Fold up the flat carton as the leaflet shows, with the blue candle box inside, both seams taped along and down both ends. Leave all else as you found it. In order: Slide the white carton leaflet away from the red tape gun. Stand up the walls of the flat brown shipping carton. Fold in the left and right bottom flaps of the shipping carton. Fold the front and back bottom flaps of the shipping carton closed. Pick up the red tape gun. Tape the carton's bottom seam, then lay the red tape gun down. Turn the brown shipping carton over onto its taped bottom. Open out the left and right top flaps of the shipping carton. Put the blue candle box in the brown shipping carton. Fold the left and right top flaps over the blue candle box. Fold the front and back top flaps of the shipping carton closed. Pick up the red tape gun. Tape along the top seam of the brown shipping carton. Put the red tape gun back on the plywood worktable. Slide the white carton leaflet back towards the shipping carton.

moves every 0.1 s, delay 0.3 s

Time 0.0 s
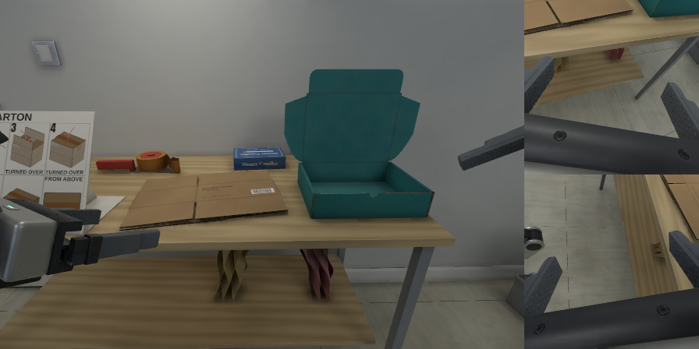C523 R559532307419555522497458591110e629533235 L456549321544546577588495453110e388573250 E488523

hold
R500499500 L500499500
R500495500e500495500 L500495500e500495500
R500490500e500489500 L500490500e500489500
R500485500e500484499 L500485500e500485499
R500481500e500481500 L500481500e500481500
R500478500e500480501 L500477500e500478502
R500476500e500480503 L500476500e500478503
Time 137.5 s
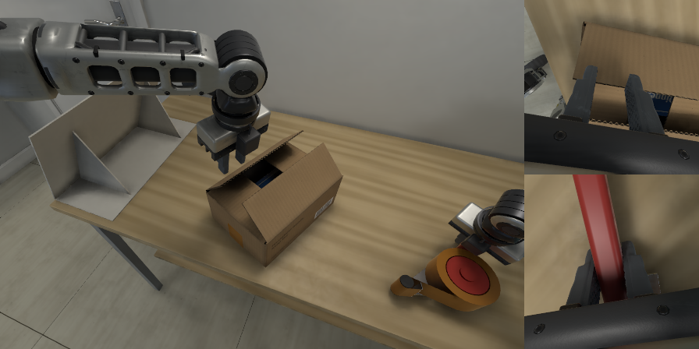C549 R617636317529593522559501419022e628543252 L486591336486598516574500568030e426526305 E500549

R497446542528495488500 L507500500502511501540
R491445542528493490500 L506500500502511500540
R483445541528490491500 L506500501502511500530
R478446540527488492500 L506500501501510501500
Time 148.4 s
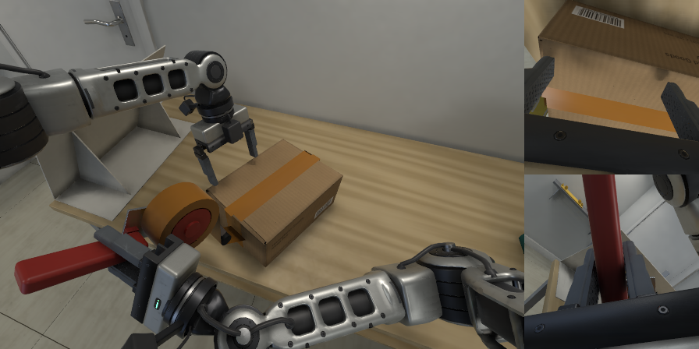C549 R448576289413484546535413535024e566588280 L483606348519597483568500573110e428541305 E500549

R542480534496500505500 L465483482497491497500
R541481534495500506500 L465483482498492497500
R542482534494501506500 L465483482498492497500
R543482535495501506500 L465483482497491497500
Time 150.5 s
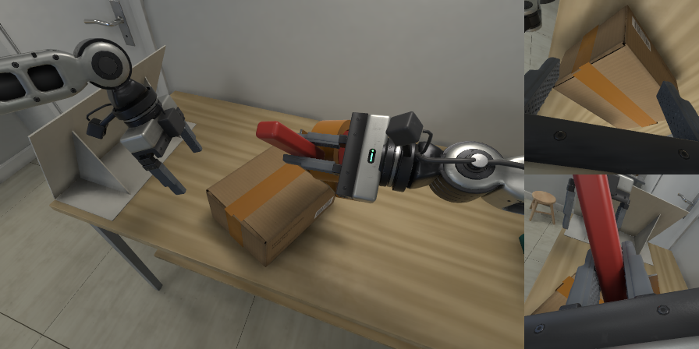C549 R513567322410522537520445581022e624543265 L468592334536593497506501600100e395536287 E500549

R563522508479514483500 L533506509500479501500e524498516
R564520506480516483500 L534506509501479500500e528497517
R564517505481518483500 L534506508500479500500e530499516
R565514502481520484500 L533506507500479501500e531503514
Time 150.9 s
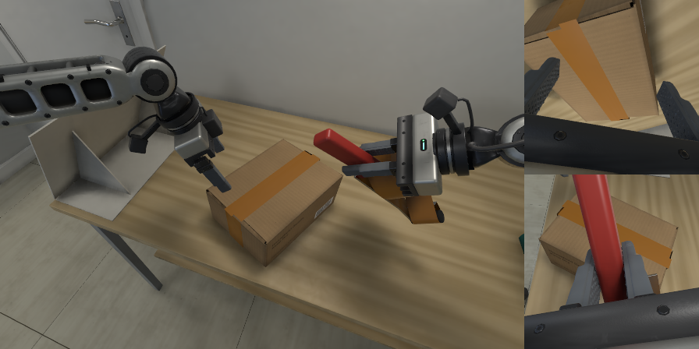C549 R539580327426557535522471593022e628532256 L483595338534594508474501597100e404536294 E500549

R566510500482521485500 L533506508500479501500e534503513
R566507498483522485500 L533506508500479500500e537503512
R562504497484521486500 L531505507500481500500e535503509
R538501498490514491500 L518504504500488500500
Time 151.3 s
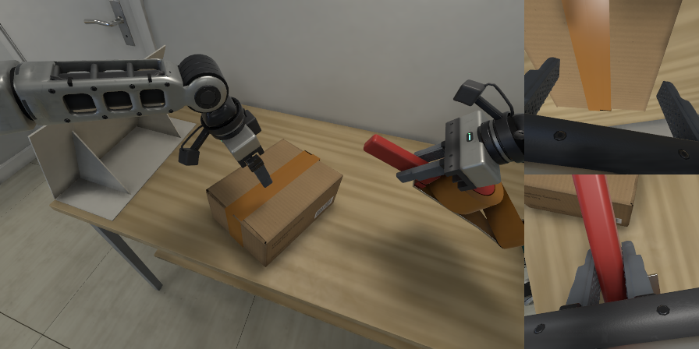C549 R564587329448579532539489591022e630529250 L496597342530594518448500585100e418536302 E500549

R513500499 L505501501
hold
hold
R501499500499500498500
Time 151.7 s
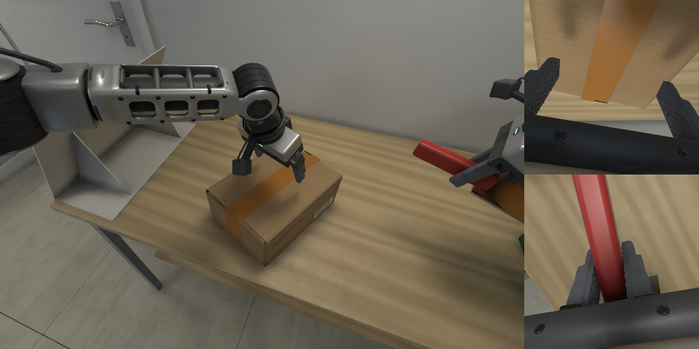C549 R590590328473593523565500576022e630529248 L510600345522594525426500567100e431537306 E500549

L500500500
L500506500
R500499500499500499500 L500515500
R500499500 L500522500
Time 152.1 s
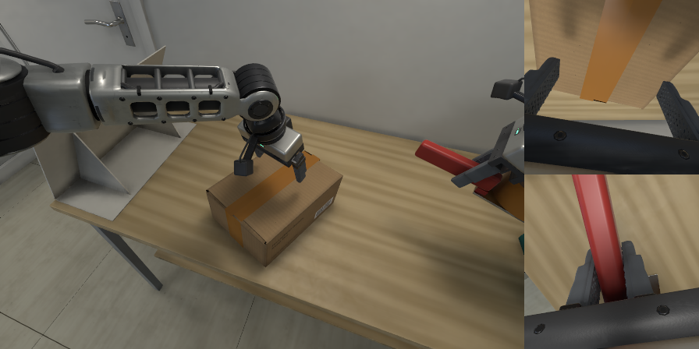C549 R592590328475594522566500575022e630529249 L510600345522594525424500566100e431537306 E500549

L500524500
L500521500
L499517499
L502511499
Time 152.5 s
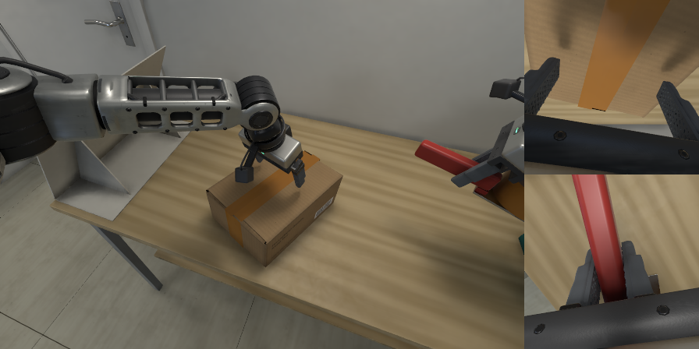C549 R592590328475594522566500575022e630529249 L510605345522594525425500566100e432541306 E500549

L507511497
L519511494e518503502
L533511489499499501500
L540511485499498501500
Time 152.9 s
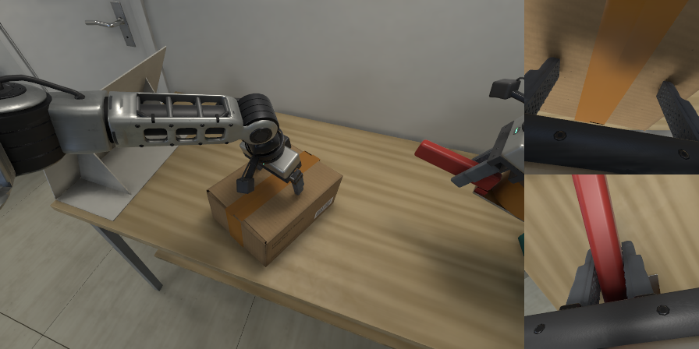C548 R592590328475594522566500575022e630529250 L511611346523594526425500566100e433544306 E500549

R501499500499500499500 L541511484
L540511484500499500500
L541511485500498500500
L541511485e540506493
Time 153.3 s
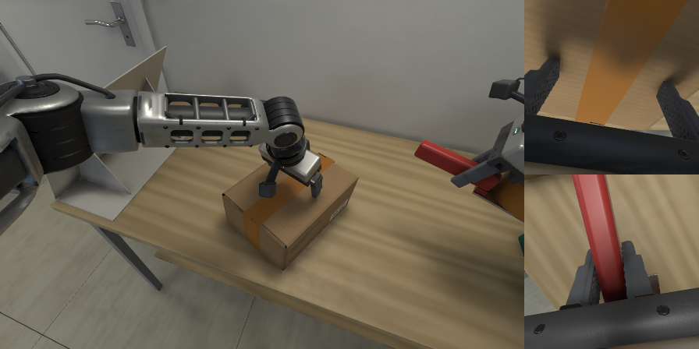C548 R592590328475594522566500575022e630529249 L522611343522594526423500564100e443544307 E500549

L541511484499499501500e541504491
L541511484499499501500
L541511484499499501500
L535511486499499500500
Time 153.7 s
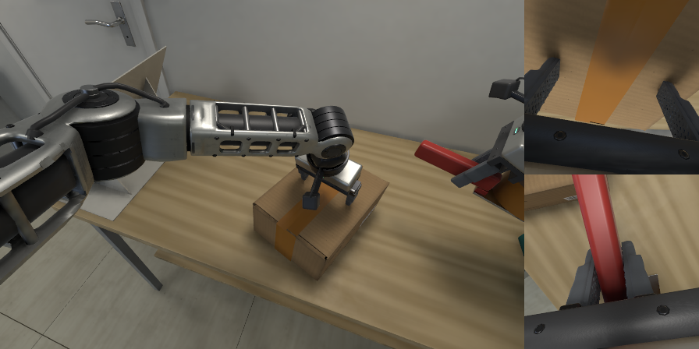C548 R592590328475594522566500575022e630529249 L537611339521594527422500562100e459546305 E500549

L525510489
L515503493
L508491495
L504478497500500500500
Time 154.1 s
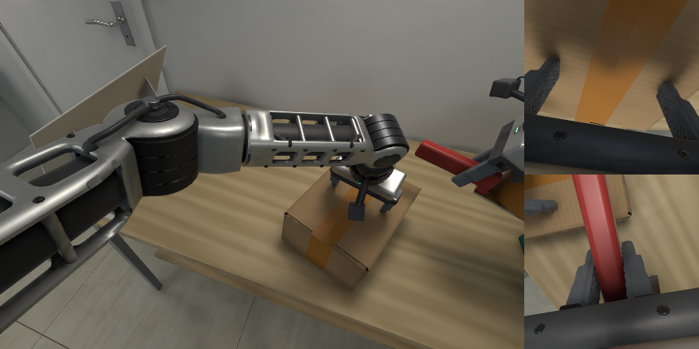C548 R592590328475594522566500575022e630529249 L554611333520594527420500560100e475546300 E500549

L500469499e498481505
L499476500
L500489500
L500498500
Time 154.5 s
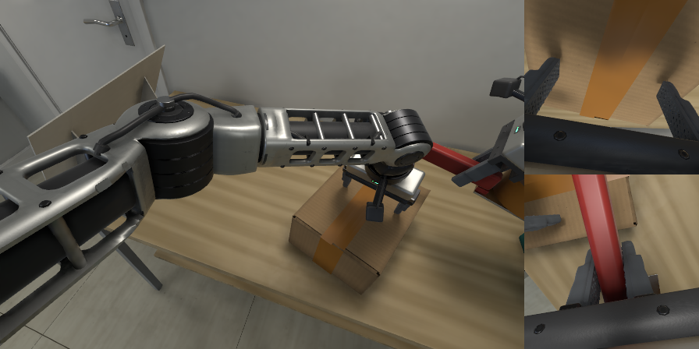C549 R591590328475594522566500575022e630529249 L558608331520594527420500560100e477544299 E500549

hold
hold
B500500503
B501500509
B501500519
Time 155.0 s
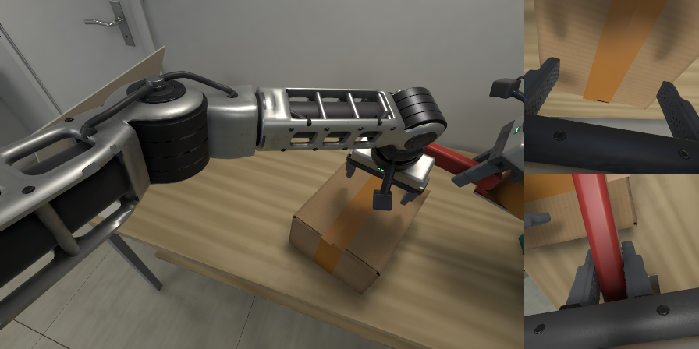C549 R592590328475594522566500575022e630529249 L558600331520594527420500560100e477540300 E500549

B502500529
R499499501 L499500501 B502500539
B503500547
L498500500 B503500555
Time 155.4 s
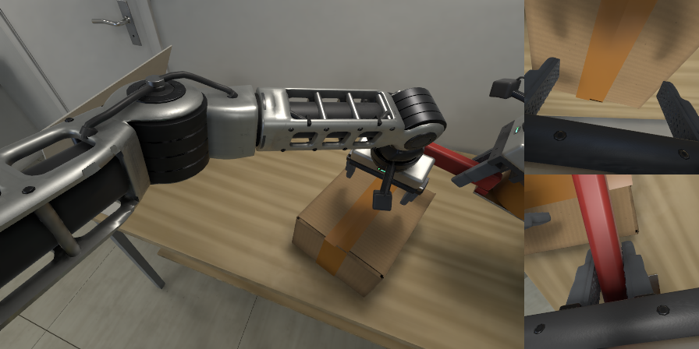C548 R591590328475594522566500575022e630529250 L558600331520594527420500560100e476540300 E500549

B503500562
R500499500 L499500500500499500500 B504500567
B504501572
R500499500 B504501575
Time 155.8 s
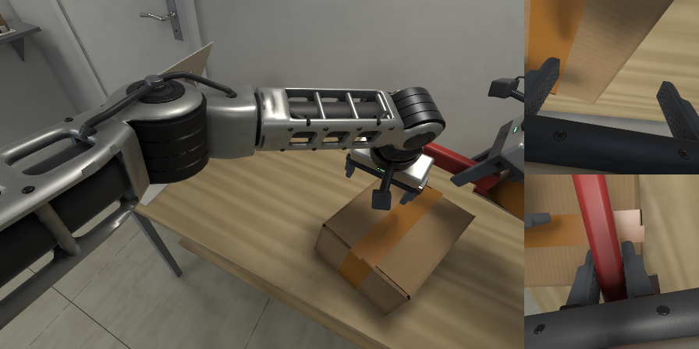C549 R591590328475594522566500575022e630529249 L557600331520594527420500560100e476540300 E500549

B504500577
B505500578
L500500500 B505500577
B504500575
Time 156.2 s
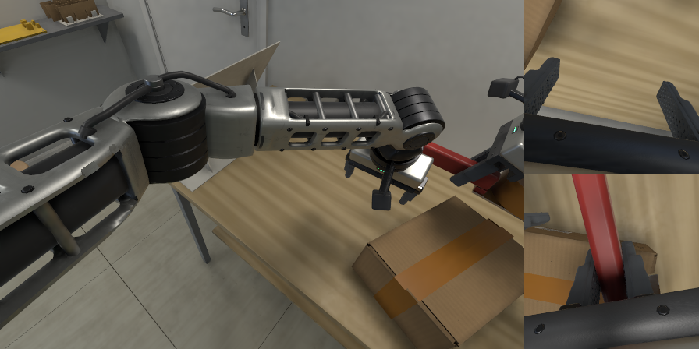C549 R591590329475594521566500575022e630529249 L557600331520594527420500560100e476540300 E500549

B504500572
B504501568
B504501562
B503500555
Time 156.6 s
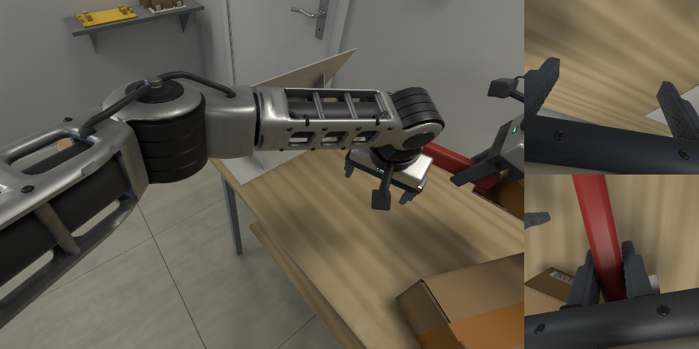C549 R591590328475594521566500575022e630529249 L557600331520594527420500560100e476540300 E500549

B502500547
L501500499 B502500538
R501499499 B502500529
R501499499 B501500520
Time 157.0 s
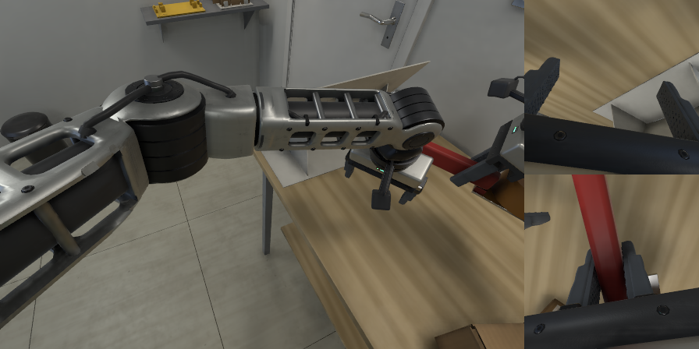C549 R591590328475594521566500575022e630529249 L557600331520594527420500560100e477540300 E500549

L501500499 B501500510
R501498498 L501499498500501500500
hold
L500500500
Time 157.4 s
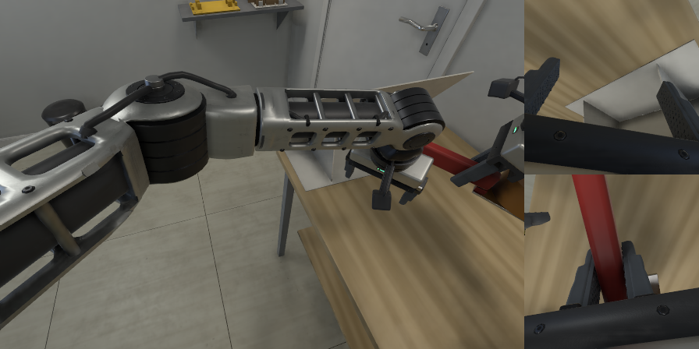C549 R591590328475594522566500575022e630529250 L558600331520594527420500560100e476540300 E500549

R500499500
hold
L500500500
hold
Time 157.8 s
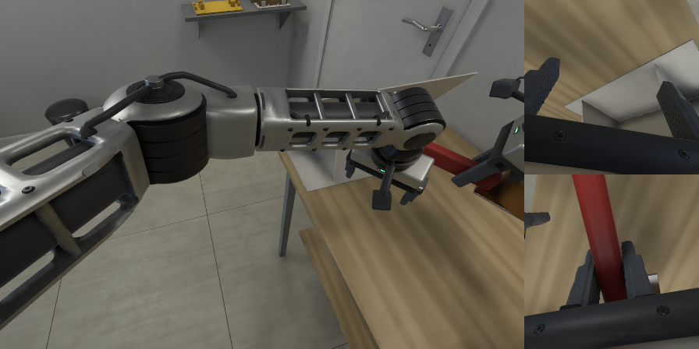C549 R592590328475594522566500575022e630529249 L558600331520594527420500560100e477540300 E500549

hold
R518505507500502499500 L475498498
R536512515500505499500 L450496497
R543515516499506499500 L441495498
R544515514499507498500 L442494496e441492511
R545515511500507498500 L443493495e443489506
